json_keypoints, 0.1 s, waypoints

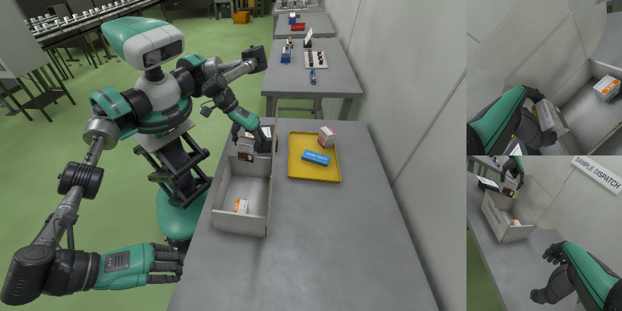R 633 -407 188, 9 19 -98, 48 85 21, 68, tips 15 5 125, 21 88 125, 4 88 125, -12 89 122, -27 89 109. L 531 27 200, -1 0 -100, -94 -34 1, 58, tips 15 -10 124, 24 -83 126, 7 -82 125, -10 -42 56, -22 -41 51. Base. Camera 906 -404 684, -53 51 -68, 74 67 -8
{"right": {"points": [622.4, -429.8, 305.7, 612.3, -444.6, 179.2, 654.5, -369.9, 197.5], "thumb": [15.1, 5.4, 124.8], "index": [21.0, 88.3, 124.9], "middle": [4.1, 88.1, 125.3], "ring": [-12.4, 89.3, 121.7], "little": [-27.0, 89.5, 109.1]}, "left": {"points": [532.1, 26.9, 319.7, 494.6, 14.0, 200.0, 567.9, 40.4, 199.5], "thumb": [15.3, -9.6, 124.4], "index": [23.9, -82.8, 125.7], "middle": [6.6, -82.3, 125.3], "ring": [-10.3, -42.0, 55.9], "little": [-21.9, -41.0, 51.1]}, "base": [0.0, 0.0, 0.000]}

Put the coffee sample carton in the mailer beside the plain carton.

{"right": {"points": [621.7, -429.9, 306.5, 611.7, -444.5, 180.0, 653.8, -369.9, 198.4], "thumb": [15.2, 5.2, 124.8], "index": [21.0, 88.3, 124.8], "middle": [4.1, 88.0, 125.3], "ring": [-12.4, 89.1, 121.7], "little": [-26.9, 89.9, 109.4]}, "left": {"points": [549.0, -0.6, 317.7, 519.6, -13.3, 197.7, 578.3, 11.7, 197.7], "thumb": [16.0, -20.0, 124.0], "index": [23.6, -80.3, 125.6], "middle": [6.4, -74.9, 124.2], "ring": [-9.6, -41.5, 56.0], "little": [-21.1, -40.2, 52.0]}, "base": [0.1, 0.0, 0.000]}
